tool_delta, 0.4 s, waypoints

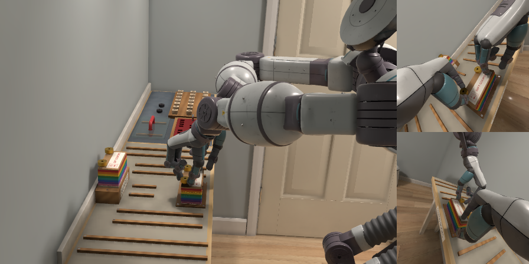R 46 612 1371, -14 96 -24, -60 -28 -75, 16, tips 22 32 153, 23 84 155, 9 54 93. L -11 601 1259, 1 100 3, 79 2 -61, 9, tips 21 -37 152, 24 -77 154, 8 -55 97. Base. Camera 681, 2 35 94, 100 -4 0

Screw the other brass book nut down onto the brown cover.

R500499505501500501499t500500500i500498500m500500500 L499499501500501500491t495486497i507512496m501500498 B500500500
